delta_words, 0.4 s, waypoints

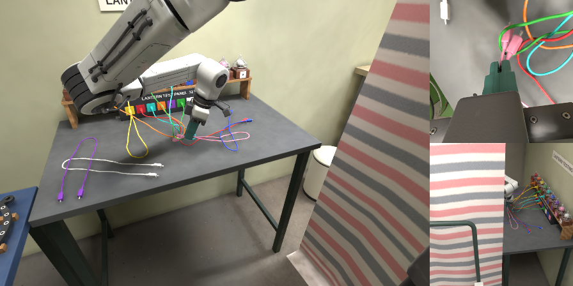R -86 419 668, -38 93 -4, -12 0 99, 3. Base. Camera 1309, 1 56 83, 100 -1 0

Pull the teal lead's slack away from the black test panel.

R right 23 up 4 near 13 ccw 9 close 3 B500500500
